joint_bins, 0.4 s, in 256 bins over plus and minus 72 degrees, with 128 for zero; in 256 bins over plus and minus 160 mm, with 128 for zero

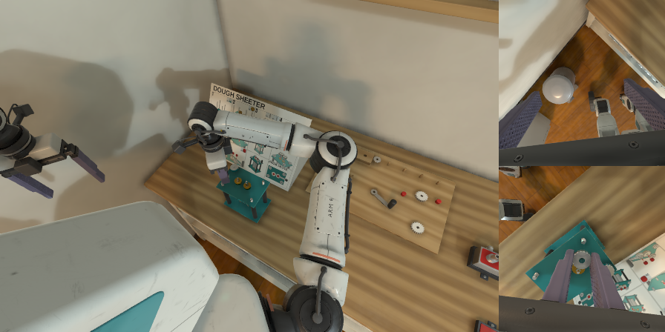R joints 101 36 -87 94 -81 99 -25, 477 -163 216, 0 0 -100, 100 -10 0, 25. L joints 131 31 -114 73 123 -99 37, 509 223 348, 0 0 -100, 0 -100 0, 128. Torso joints 391. Base. Camera 44 -180 890, 54 -8 -84, -30 -95 -10

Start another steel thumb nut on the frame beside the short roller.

126 128 127 130 126 125 129 0 128 128 128 128 128 128 128 255 128 128 128 128
